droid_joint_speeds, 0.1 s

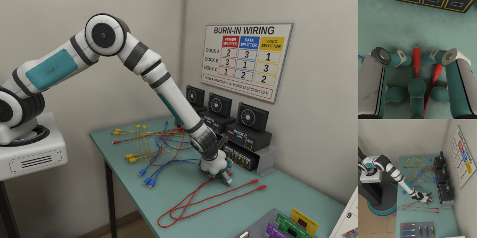R joints 34 48 93 65 27 41, 674 -292 803, 56 11 -82, -53 -71 -46, 35, tips 0 -28 145, 29 -9 147, 16 22 108, 12 -17 93, -26 -8 108. Torso joints 632. Base. Camera 111 -751 1305, 56 75 -36, 81 -58 6

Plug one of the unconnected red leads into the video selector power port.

[0.00, 0.00, 0.00, 0.00, 0.00, 0.00, 0.83, 0.000, 0.090, -0.070, -0.070, 0.020, -0.060, 0.000, 0.000, 0.000, 0.000, 0.000, 0.000, 0.000, 0.000, 0.000, 0.000, 0.000, 0.000, 0.00]
